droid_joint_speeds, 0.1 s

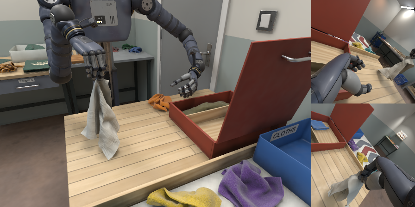R joints 27 4 -9 120 -157 100 173, 526 -113 1089, 13 7 -99, 85 50 14, 0, tips 13 50 120, 22 48 124, 4 56 127, -12 47 122, -28 49 110. L joints -3 59 -25 97 150 -30 -27, 462 232 966, 1 -95 -31, -100 -1 0, 51, tips 15 -14 124, 21 -80 125, 4 -80 125, -12 -81 122, -28 -83 109. Torso joints 808. Base. Camera 1165 -195 1304, -81 37 -46, 41 91 1

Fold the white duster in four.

[0.03, -0.29, 0.08, 0.19, -0.33, 0.23, 0.00, 1.00, 0.000, 0.000, 0.000, 0.000, 0.000, 0.000, 0.000, 0.000, 0.000, 0.000, 0.000, 0.000, 0.000, 0.000, 0.000, 0.00, 0.00, -0.01, 0.00, -0.01, 0.01, 0.00, 0.46, 0.000, 0.000, 0.000, 0.000, 0.000, 0.000, 0.000, 0.000, 0.000, 0.000, 0.000, 0.000, 0.000, 0.000, 0.000, 0.002, 0.000, 0.000, 0.00]
